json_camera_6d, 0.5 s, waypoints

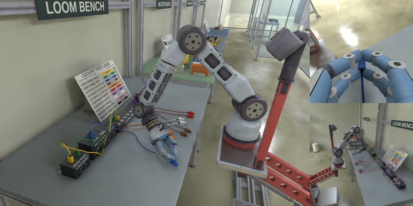R 73 237 933, 50 81 -31, -77 25 -59, 0, tips 18 -4 146, 18 6 146, -18 9 147, -18 -8 146. Base. Camera 679, 4 -90 -44
{"arm": {"position": [0.073, 0.237, 0.933], "rotation": [0.404, -0.530, -0.746, -0.766, 0.249, -0.592], "gripper": 0.000, "thumb": [0.018, -0.004, 0.146], "index": [0.018, 0.006, 0.146], "middle": [-0.018, 0.009, 0.147], "ring": [-0.018, -0.008, 0.146]}, "base": [0.000, 0.000, 0.000]}

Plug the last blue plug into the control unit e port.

{"arm": {"position": [0.047, 0.157, 0.968], "rotation": [0.551, -0.387, -0.739, -0.714, 0.240, -0.658], "gripper": 0.000, "thumb": [0.018, 0.007, 0.141], "index": [0.018, -0.011, 0.138], "middle": [-0.018, -0.009, 0.138], "ring": [-0.018, 0.009, 0.138]}, "base": [0.000, 0.000, 0.000]}
